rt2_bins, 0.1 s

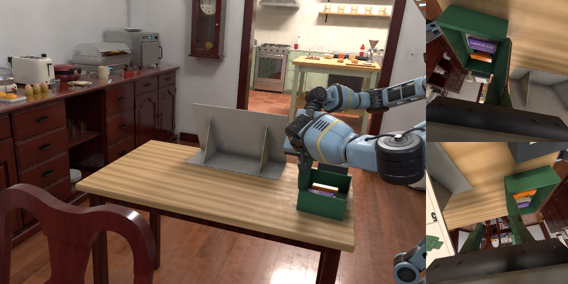R 534 -113 181, 4 71 -71, -100 5 0, 60. L 499 146 177, -4 -70 -71, 100 -5 0, 3. Base. Camera 384 1361 619, 33 -89 -32, -93 -36 5

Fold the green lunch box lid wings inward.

0 127 128 128 128 128 128 116 128 128 128 128 128 128 255 128 128 128
